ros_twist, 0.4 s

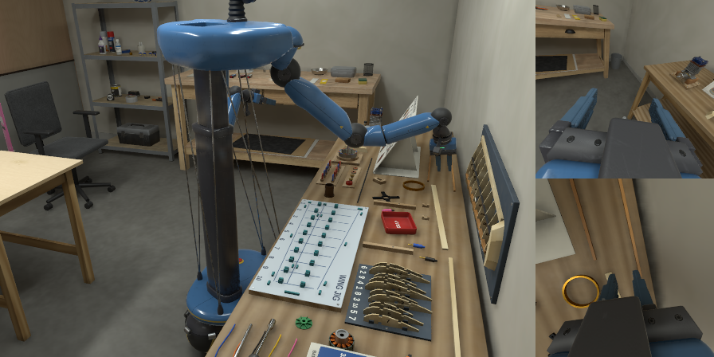R 524 -666 89, 28 -5 -96, 42 -89 17, 29. L 467 330 205, 94 0 -34, 0 -100 0, 94. Base. Camera -1072 -1409 752, 61 69 -40, 74 -67 -2

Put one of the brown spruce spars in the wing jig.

right_twist: {linear: {x: 0.012, y: -0.076, z: -0.051}, angular: {x: -0.03, y: -0.09, z: 0.15}}
right_gripper: {position: 0.029}
left_twist: {linear: {x: 0.000, y: 0.000, z: 0.000}, angular: {x: 0.00, y: 0.00, z: 0.00}}
left_gripper: {position: 0.094}
cmd_vel: {linear: {x: 0.000, y: 0.000}, angular: {z: 0.000}}
